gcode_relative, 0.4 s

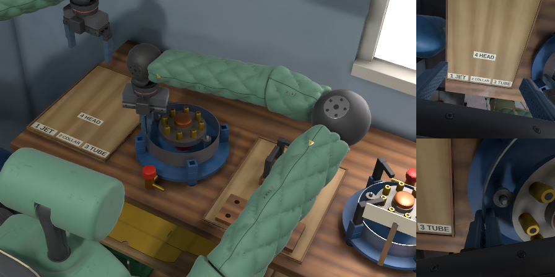R 561 130 81, 0 0 -100, 34 -94 0, 3. L 606 329 222, 0 0 -100, -5 -100 0, 110. Camera -453 -546 1188, 65 32 -69, 47 -88 4

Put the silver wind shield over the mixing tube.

T1 G91 G1 X0.0 Y-0.4 Z-10.2 A0.0 B0.0 C0.0 S0.4
